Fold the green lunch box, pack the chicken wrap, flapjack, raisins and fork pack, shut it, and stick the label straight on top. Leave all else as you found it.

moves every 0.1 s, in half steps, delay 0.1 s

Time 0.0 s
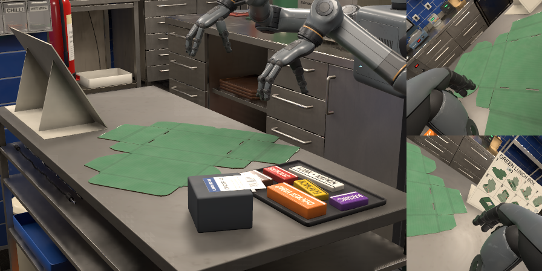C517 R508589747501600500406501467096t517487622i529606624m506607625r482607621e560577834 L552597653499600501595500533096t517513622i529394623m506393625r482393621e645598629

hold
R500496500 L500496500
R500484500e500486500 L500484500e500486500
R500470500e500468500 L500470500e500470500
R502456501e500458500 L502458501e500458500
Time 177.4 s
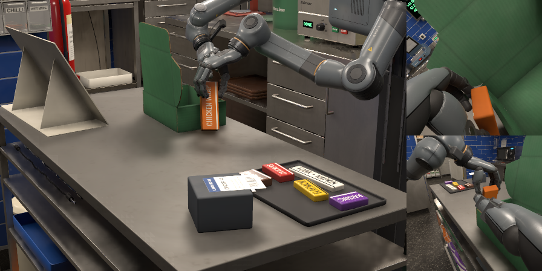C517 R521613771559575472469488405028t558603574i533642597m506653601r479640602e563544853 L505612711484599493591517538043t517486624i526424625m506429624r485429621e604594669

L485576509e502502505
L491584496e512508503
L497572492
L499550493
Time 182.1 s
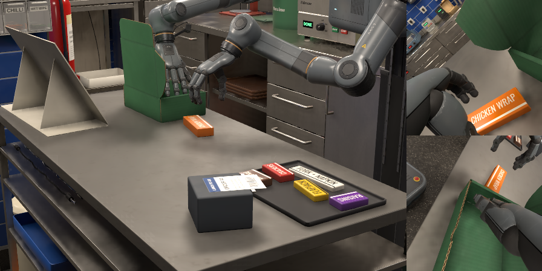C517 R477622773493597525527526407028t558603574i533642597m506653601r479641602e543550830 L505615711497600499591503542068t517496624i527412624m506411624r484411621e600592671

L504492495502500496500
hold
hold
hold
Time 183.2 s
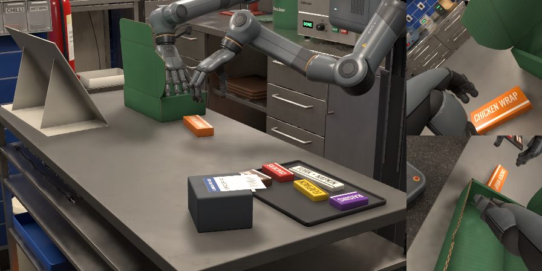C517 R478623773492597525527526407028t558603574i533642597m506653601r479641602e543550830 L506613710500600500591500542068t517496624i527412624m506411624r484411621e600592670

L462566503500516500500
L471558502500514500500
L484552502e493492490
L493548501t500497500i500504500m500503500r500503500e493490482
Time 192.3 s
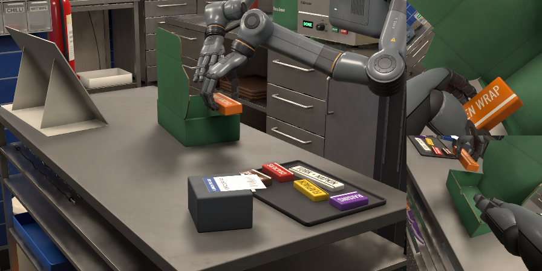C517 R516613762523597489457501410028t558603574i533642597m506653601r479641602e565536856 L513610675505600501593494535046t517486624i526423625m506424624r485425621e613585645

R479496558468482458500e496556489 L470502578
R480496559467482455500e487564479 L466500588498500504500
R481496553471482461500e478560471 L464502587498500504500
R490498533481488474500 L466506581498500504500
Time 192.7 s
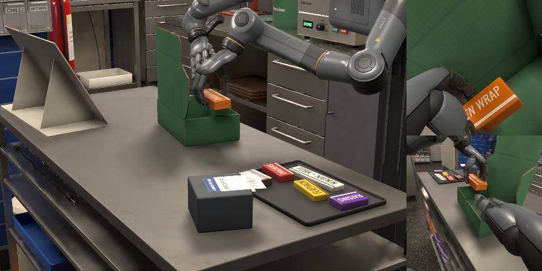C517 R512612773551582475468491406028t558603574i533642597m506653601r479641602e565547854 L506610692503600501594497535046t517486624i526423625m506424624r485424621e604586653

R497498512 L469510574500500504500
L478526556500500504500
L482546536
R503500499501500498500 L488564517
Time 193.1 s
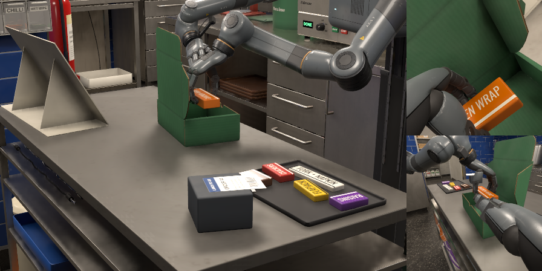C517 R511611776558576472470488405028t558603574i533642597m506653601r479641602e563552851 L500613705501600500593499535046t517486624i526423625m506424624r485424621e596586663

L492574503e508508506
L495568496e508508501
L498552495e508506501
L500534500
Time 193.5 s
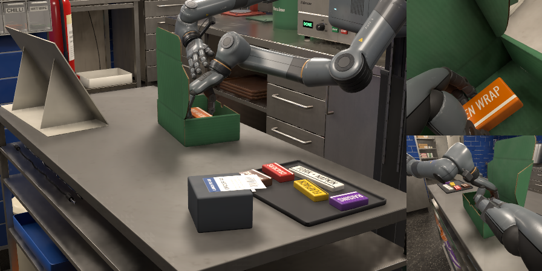C517 R512611776559576472470488405028t558603574i533642597m506653601r479641602e563552851 L498628707501600500593499535046t517486624i526423625m506424624r485424621e597588665

L502524501
L502516501
L500508500
L501504498
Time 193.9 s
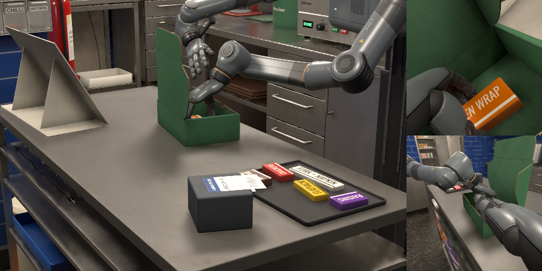C517 R512611776559576472470488405028t558603574i533642597m506653601r479641602e563552851 L498634707500600500594500535046t517486624i526423625m506424624r485424621e598589666

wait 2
L500500500t501490499
L500502500t501491499m500503499
Lt500496500i500502500m500501500r500501500
Lt499500500i500499500m500499500r500499500
Lt500501500m500499500
Lt500502500i500498500m500498500r500498500
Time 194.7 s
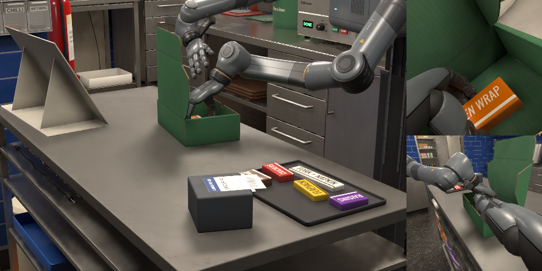C517 R512611776559576472470488405028t558603574i533642597m506653601r479641602e563552851 L498635707500600500594500535047t517486624i526423625m506423624r485424621e598589666

Lt500502500i500498500m500498500r500497500
Lt500504500i500496500m500496500r500496500
Lt500506500i501490500m500492500r499491500
Li501489500
Li501491500
Lt500501500i500496500
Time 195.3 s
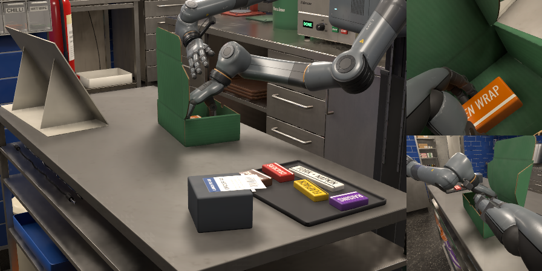C517 R512611776559576472470488405028t558603574i533642597m506653601r479641602e563552851 L498635707500600500594500535060t517492624i527415625m506416624r484416621e598589666

Li500499500
Li500501500
L500498500i500503500
L500496500i500503500
L502468501i500503500
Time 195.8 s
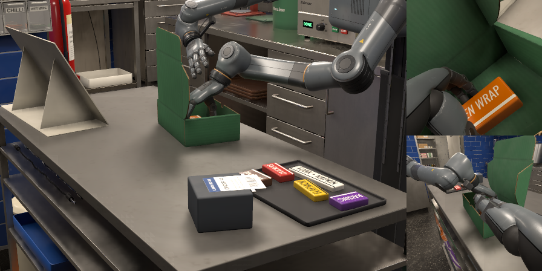C517 R512611776559576472470488405028t558603574i533642597m506653601r479641602e563552851 L498635707500600500594500535065t517494624i527411625m506414624r484413621e598589666

L505428502
L510406498
L514406489e492484479
L521430463
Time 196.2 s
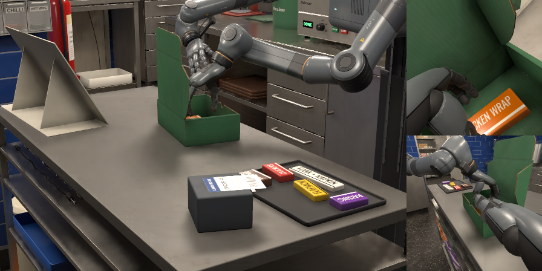C517 R512611776559576472470488405028t558603574i533642597m506653601r479641602e563552851 L499620706500600500593500536064t517494624i527413625m506413624r484413621e597588665

L530460432500500496500
L539484408
L540490395502500496500
L541494391502500495500
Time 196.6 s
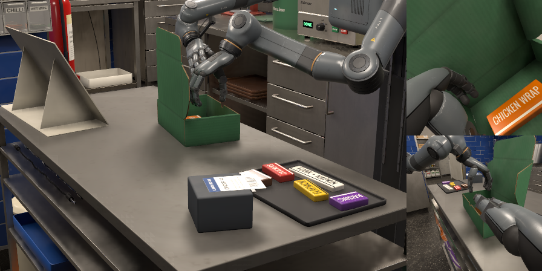C517 R512611776559576472470488405028t558603574i533642597m506653601r479641602e563552851 L506612691502600500594498535064t517494624i527413625m506413624r484413621e602587656

L543494392e559490441
L543496392502500496500e563484442
L543496392502500496500m500501501r500501500
L545496393502500496500t500494500i499506500m500506501r501507500
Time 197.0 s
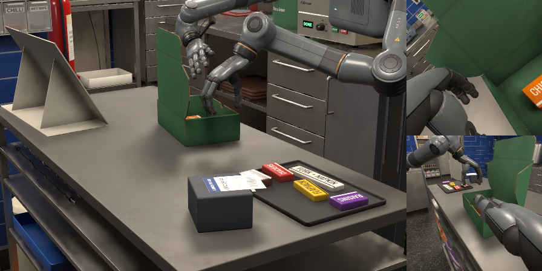C517 R512611776559576472470488405028t558603574i533642597m506653601r479641602e563552851 L515611668505600502593495535064t517494624i527413625m506413624r484413621e616585643

R500500500 L551498396t500489500i499511500m500510500r501511500
L553500399t500493500i500503500m500502500r500505500
L557504401497500501500t500501500i500501500m500501500
L561506400t500498500i500503500m500503500r500502500
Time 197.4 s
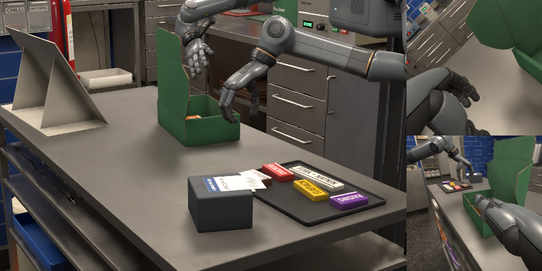C517 R512611776559576472470488405028t558603574i533642597m506653601r479641602e563552851 L526610645505600502593494535049t517486624i527420625m506420625r485421621e631581635

L561506402499498502500t500497500
L561506402499498502500t500496500
L561506402499500502500t501489498i499507499m500504499
L561506400498500504500t500500499i500501500m500501500
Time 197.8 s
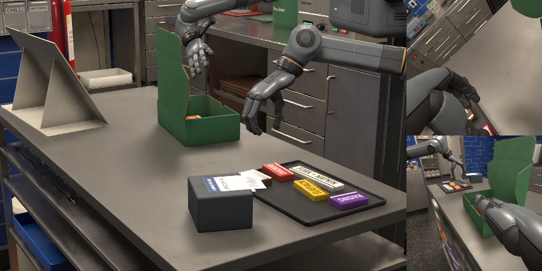C517 R512611776559576472470488405028t558603574i533642597m506653601r479641602e563552851 L539612624504600502593496536043t517483624i526424625m506423625r485423621e648576631

L561506400t500501500i500499500
L561506400
L561504402499498502500
L561506402498498504500
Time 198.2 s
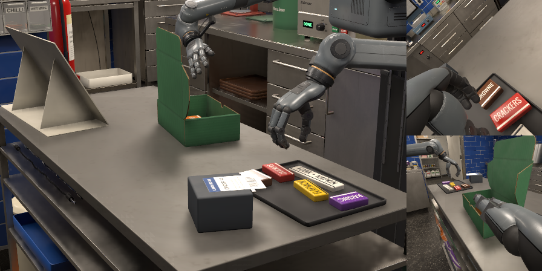C517 R512611776559576472470488405028t558603574i533642597m506653601r479641602e563552851 L553613602502600501593498536042t517482623i526425625m506424625r485423621e661570630

L561506402
L542504429497500501500
L517500471
hold
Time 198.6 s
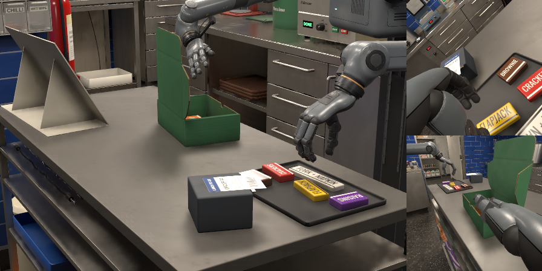C517 R512611776559576472470488405028t558603574i533642597m506653601r479641602e563552851 L563614585500600500593500536042t517483623i526424625m506424625r485423621e668566630

hold
hold
hold
L492534499
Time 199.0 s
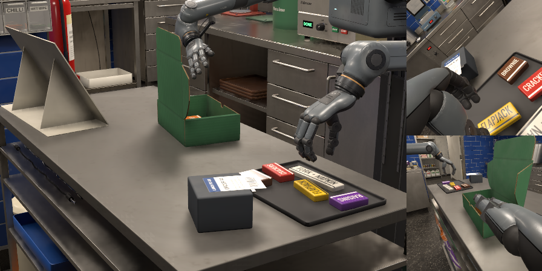C517 R512611776559576472470488405028t558603574i533642597m506653601r479641602e563552851 L563614585500600500593500536042t517483623i526424625m506424625r485423621e668565630

L483564499
L483568499500502500500
L489558500
L496552500
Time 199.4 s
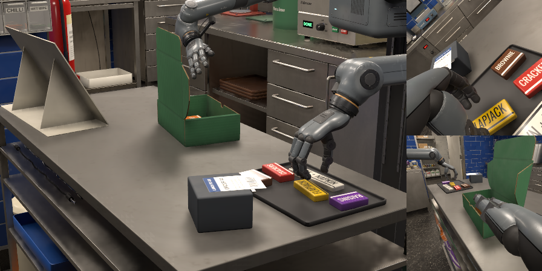C517 R512611776559576472470488405028t558603574i533642597m506653601r479641602e563552851 L560626585501600500594499535042t517483623i526424625m506424625r485423621e664569631

L499542502t500497500i500503500m500503500r500503500
L502534501t500495500i500505500m500505500r500505500
L500526500i500505500m500505500r500505500
L500512500t500496500i500505500m500505500r500505500
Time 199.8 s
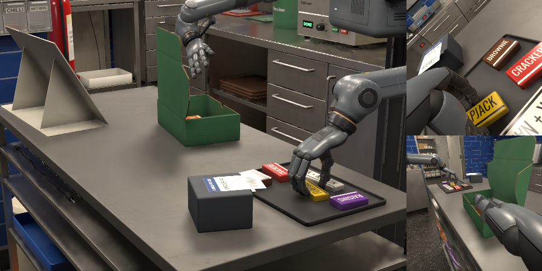C517 R512611776559576472470488405028t558603574i533642597m506653601r479641602e563552851 L560634585500600500594500535035t517479623i526428625m506428625r485427621e662573632

Lt500501500i499505500m500501500r500505500
Lt500497499i500502499r501506500
Lt500494499i500502499m500501499r500501500
Lr500501499
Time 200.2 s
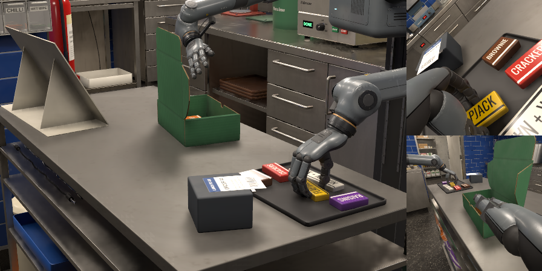C517 R512611776559576472470488405028t558603574i533642597m506653601r479641602e563552851 L560635585500600500594500535034t517480623i526430625m506430625r486432622e662574633

Li500502500m500502500
hold
Li500503500r500501500
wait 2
L500468500
L496434505
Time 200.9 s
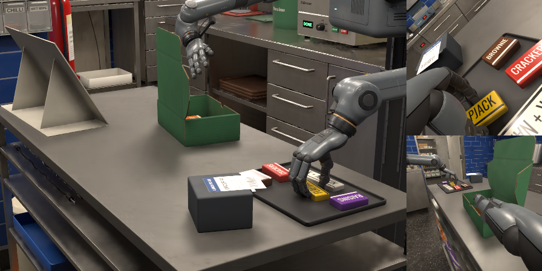C517 R512611776559576472470488405028t558603574i533642597m506653601r479641602e563552851 L560635585500600500593500535033t517479623i526430625m506430625r485431621e662574633

L482418525e509472484
L471424551
L456428570
L445436585
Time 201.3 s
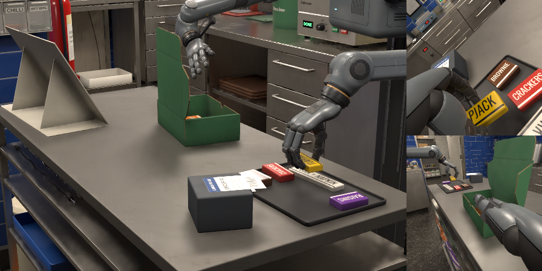C517 R512611776559576472470488405028t558603574i533642597m506653601r479641602e563552851 L555618592500600500593500536033t517479623i526430625m506430625r485431621e663569630

L440456596501500498500
L440476602502500496500
L437490608502500496500
L435496611503500497500
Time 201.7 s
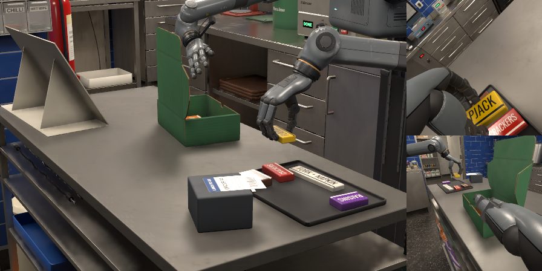C517 R512611776559576472470488405028t558603574i533642597m506653601r479641602e563552851 L543610613502600500593498536033t517479623i526430625m506430625r485431621e656571629

L435500613503500497500
L435500613502500496500
L439500609502500496500
L442500606
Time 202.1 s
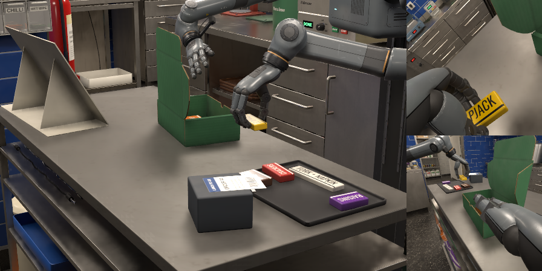C517 R512611776559576472470488405028t558603574i533642597m506653601r479641602e563552851 L529610638505600501593495536033t517479623i526430625m506430625r485431621e640578631

L448502608
L452502610
L454500609500502504500
L456500605e437512540
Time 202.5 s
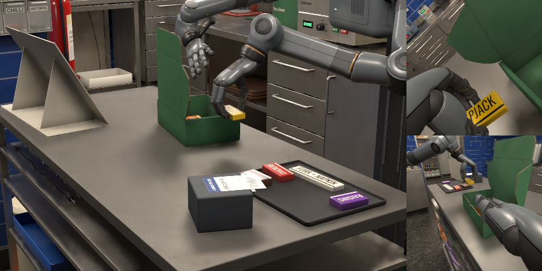C517 R512611776559576472470488405028t558603574i533642597m506653601r479641602e563552851 L517610661505600502593494536033t517479623i526430625m506430625r485431621e623583638

L458502604498500504500e438508542
L460502600498500505500e440508548
L461504599e442508551
L464508591500500504500e447504551
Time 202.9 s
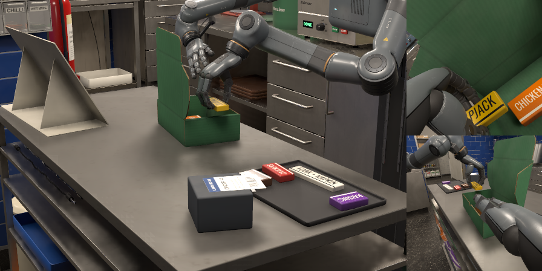C517 R512611776559576472470488405028t558603574i533642597m506653601r479641602e563552851 L509611681502600501594497535033t517479623i526430625m506430625r485431621e609585648

L471524570e464504541
L478542545498500504500
L485558520
L489564504
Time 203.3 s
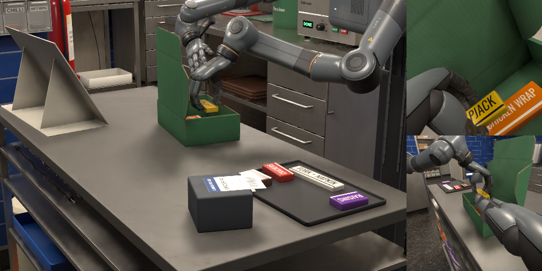C517 R512611776559576472470488405028t558603574i533642597m506653601r479641602e563552851 L502617697500600499594500535033t517479623i526430625m506430625r485431621e601587657

L497552497
L501532498
L502524501
L502520501
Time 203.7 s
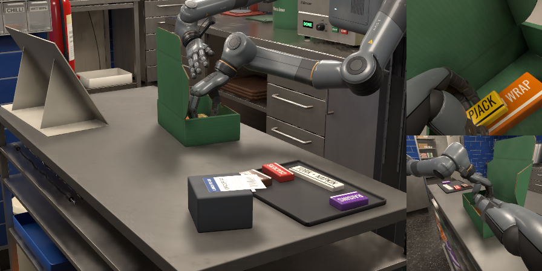C517 R512611776559576472470488405028t558603574i533642597m506653601r479641602e563552851 L501627697500600500594500535033t517479623i526430625m506430625r485431621e602588659

hold
L501506498
hold
L501506498501500498500
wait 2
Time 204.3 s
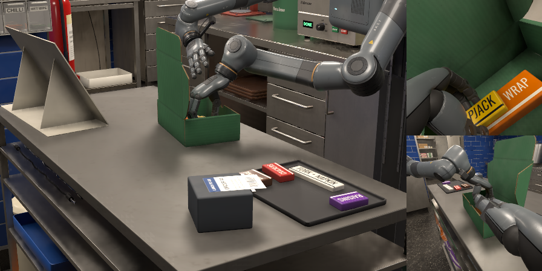C517 R512611776559576472470488405028t558603574i533642597m506653601r479641602e563552851 L501629697500600500594500535032t517479623i526430625m506430625r485431621e603589659

L500500500500500500500
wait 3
L500500500
Lt501495499m500502499
hold
hold
Lm500501499
Lt500497500i500501500m500501500
Lt500501500i500499500m500500501r500499500
Lm500499500
Lt500502500i500498500m500498500r500498500
Lt500502500i500498500m500497500r500497500
